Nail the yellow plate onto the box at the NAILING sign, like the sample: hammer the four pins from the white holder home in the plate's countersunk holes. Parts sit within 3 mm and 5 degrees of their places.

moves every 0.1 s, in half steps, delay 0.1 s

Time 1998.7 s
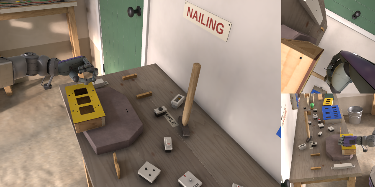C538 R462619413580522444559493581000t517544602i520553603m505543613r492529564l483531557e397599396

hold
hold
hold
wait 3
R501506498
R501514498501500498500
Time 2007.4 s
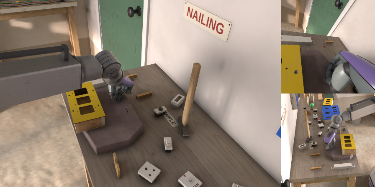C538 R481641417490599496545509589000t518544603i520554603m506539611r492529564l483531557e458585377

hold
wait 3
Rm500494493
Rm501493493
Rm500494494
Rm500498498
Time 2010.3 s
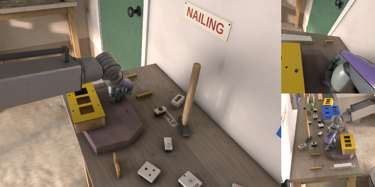C538 R481642417490599496545509589000t518538603i519560604m506536603r492529569l483531560e458586377

Rm500500490r500502505
Rt499499500m500501497r500502505l500501502
Rm500501497r500501503l500501503
Rr499501504l500501506
Rm500501497
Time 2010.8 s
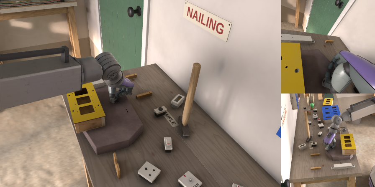C538 R481642417490599496545509589000t517535604i519561604m506536589r492531576l482532567e458586377

Rl500501502
Rl500501501
R499496497
R499492497
Rt500501500
R499494497
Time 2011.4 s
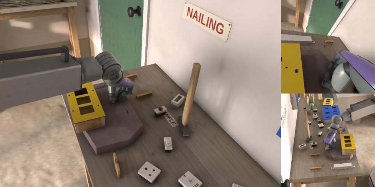C538 R481642417490599496545509589000t517535604i519561604m506536587r491532579l482532570e458586377

hold
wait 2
R502490494
R502484489
R504480486
R504482486
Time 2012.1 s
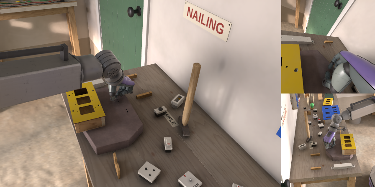C538 R482640416490599496545509589000t517536604i519561604m506536587r491532579l482532570e458584376

R502486489
hold
hold
R501498498
hold
hold
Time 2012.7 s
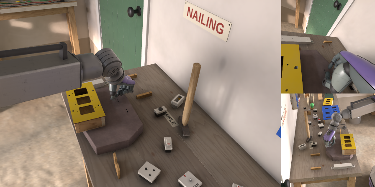C538 R482638415490599496545509589000t517536604i519561604m506536587r491532579l482532570e459582375

hold
R498498496500506500500
R498498496500516500500
R498498496500526500500
R498500496500534500500
R499500494500538500500
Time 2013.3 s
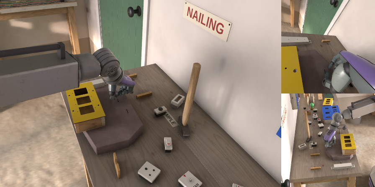C538 R482638415489599496553509584000t517536604i519561604m506536587r491532579l482532570e457582375

R497500493498538499500
R497500493498538499500
R497500493498538499500
R499500494500538500500
R498500496500538500500
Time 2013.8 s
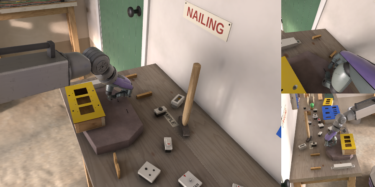C538 R482639414489599499578509562000t517536604i519561604m506536587r491532579l482532570e450583377

R498500496499538502500
R497500493497540501500
R497500493498538499500
R496500495498538499500
R498500496500532500500
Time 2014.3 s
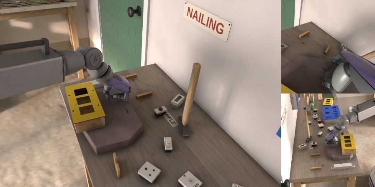C538 R481639413489599502594510533000t517536604i519561604m506536587r491532579l482532570e445583381

R499498497500524500500
R499498497500512500500
hold
hold
hold
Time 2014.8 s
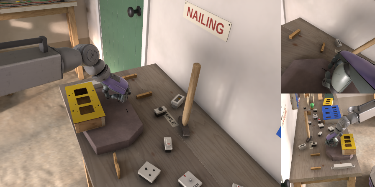C538 R481639413489599504598510516000t517536604i519561604m506536587r491532579l482532570e443583384

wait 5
R501504498
R504508501
R506512502
R506510502503500499500
R504506501
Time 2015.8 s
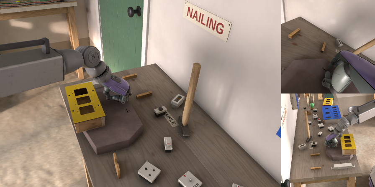C538 R482642413489599504598510517000t517536604i519561604m506536587r491532579l482532570e444584385

hold
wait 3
R498498496
hold
hold
hold
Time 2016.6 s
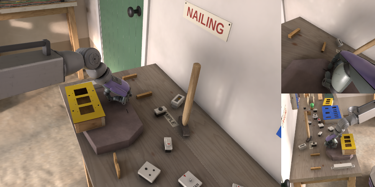C538 R482642413489599505598510517000t517536604i519561604m506536587r491532579l482532570e444586385

R498500499
R498502499
R499506497
R499506497
hold
R499502497
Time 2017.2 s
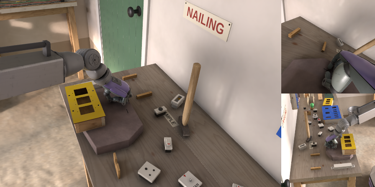C538 R482643414489599505598510517000t517536604i519560603m506536587r491532579l482532570e444586385

hold
hold
Ri499501502
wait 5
Ri499501502
hold
hold
R498504496t501501500i500501501
Rt500503498i500498499m500500499r500499498
R498506496t501506496i501495497m500498496r501499496l501499497
Rt501509495i501492496
Ri501494497m500498496r500499496l502499496
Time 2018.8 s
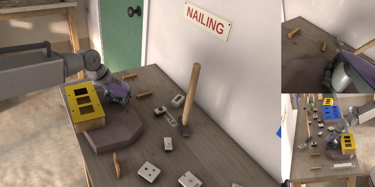C538 R482644414489599505598510517000t518540602i519556602m506535585r491531577l482532568e444587385

R498500499t499497502i499504503m500501503r500500502l500501502
R498502499t499496502m500501503
R498504499t500496503l499500502
Rm500501502l500500502
Rt500497503i499505504m500501501l500500502
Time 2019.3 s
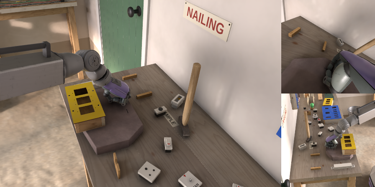C538 R482644414490599505598509517000t517540602i520555601m506535586r492531578l482532569e444587385

R501506498
Rt500496503i498506504
Rt500496504i498506505
Rt500496504i498507505
Rt500495504i498508506
hold
Rt500495504i498509506
Rt500495504
Ri498509506
Ri498510506
Rt501495504
Rt500497502i499504503
R501506498t500503501i500498501
Ri500497500
hold
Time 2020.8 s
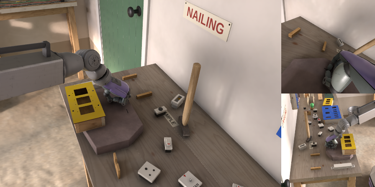C538 R482644414490599505598509517000t517539604i519555603m506536587r492531578l482532570e444587385

R499506497t500503500
Ri500499500
hold
hold
Rt500502501
